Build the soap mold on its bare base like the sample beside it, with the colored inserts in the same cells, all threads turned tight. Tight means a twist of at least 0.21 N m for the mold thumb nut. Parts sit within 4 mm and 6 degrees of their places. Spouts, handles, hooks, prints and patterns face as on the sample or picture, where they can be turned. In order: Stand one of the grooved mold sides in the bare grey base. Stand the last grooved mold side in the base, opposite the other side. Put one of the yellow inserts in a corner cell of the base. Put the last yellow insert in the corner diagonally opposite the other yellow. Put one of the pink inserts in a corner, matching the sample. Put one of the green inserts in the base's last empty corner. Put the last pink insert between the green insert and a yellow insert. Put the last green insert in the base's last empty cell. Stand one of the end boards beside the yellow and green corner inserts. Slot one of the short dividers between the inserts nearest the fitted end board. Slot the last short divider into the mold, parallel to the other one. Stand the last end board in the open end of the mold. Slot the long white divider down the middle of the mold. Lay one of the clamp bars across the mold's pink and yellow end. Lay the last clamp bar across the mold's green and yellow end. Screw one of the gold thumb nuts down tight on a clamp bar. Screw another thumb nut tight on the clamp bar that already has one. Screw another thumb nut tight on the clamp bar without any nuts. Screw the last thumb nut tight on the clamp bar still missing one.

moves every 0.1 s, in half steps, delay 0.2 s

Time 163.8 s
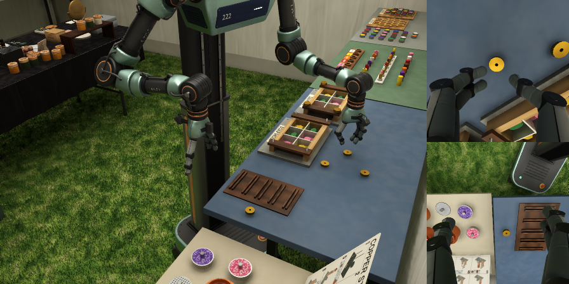C534 R483675487500600500547500588126t500425646i512574647m488574647e416621530 L620707554500600501405500467035t500527645i512475646m488475646e569637614

L500512504
hold
hold
hold
L500514500
L499528503500498500500
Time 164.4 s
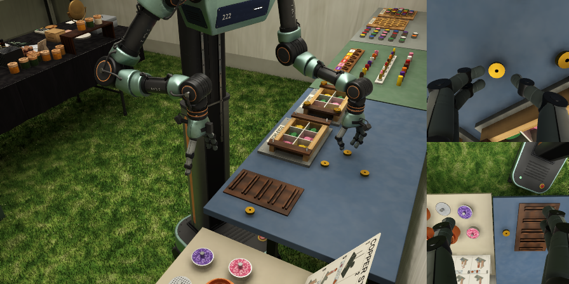C534 R483675488500600500547500588126t500425646i512574647m488574647e416621529 L620711553500600500407500464038t500528646i512473646m488473647e569637612

L499532503
L501528502t500495500i500503501m500504500
L500520500t500489500i500511501m500511500
L498512501t500492498i500505499m500506499
Lt500497500i500503500m500502500
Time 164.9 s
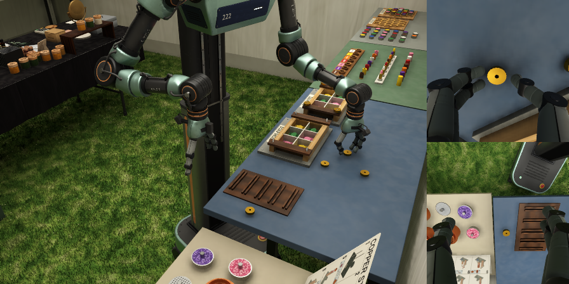C534 R483675487500600500547500588126t500425646i512574647m488574647e416621529 L621717553500600501407500463038t500528646i512473646m488473647e570637610

L499502503t500499500i500502500m500502500
L499500503t500489497i500510498m500509498
Lt500482493i500515495m500515495
L499498503t500482493i500514495
L499488503t500482492i500514495m500515495
